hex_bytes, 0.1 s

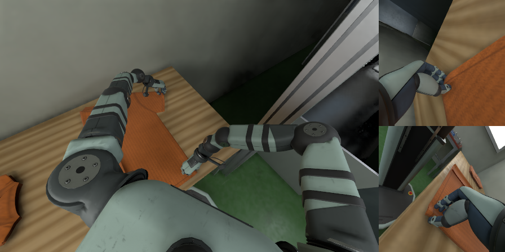R 4 663 137, -4 100 -3, -84 -5 -54, 21, tips 13 11 105, 18 44 106, 3 47 105, -10 46 102. L -178 663 622, -6 99 12, -91 -1 -42, 8, tips 12 -29 105, 17 -55 106, 4 -45 105, -11 -50 102. Base. Head 25 60. Camera 676, 0 87 50, 100 0 0

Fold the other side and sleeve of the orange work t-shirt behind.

8088177FF800800800F617FF8148028008008008007ED8018007EC8017FD811803800800800FFF7F47EC7FF7F68188088008157FF800810800800800800800800
